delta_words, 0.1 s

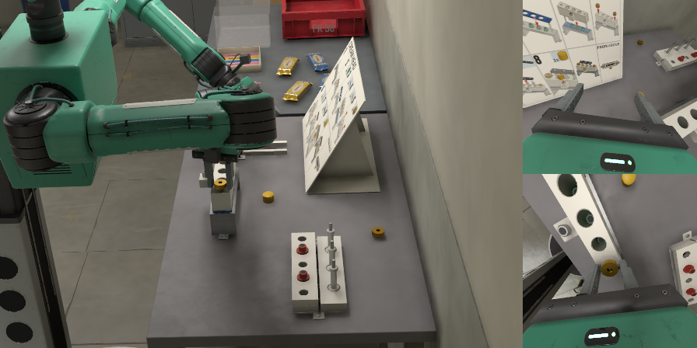R -151 1059 1775, 0 100 0, 96 0 -28, 37. L -43 1036 2050, 68 60 -41, -52 -1 -86, 96. Base. Camera 1195, -3 51 86, 100 5 0

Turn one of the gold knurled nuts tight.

R right 0 ccw 1 L right 0 B500500500
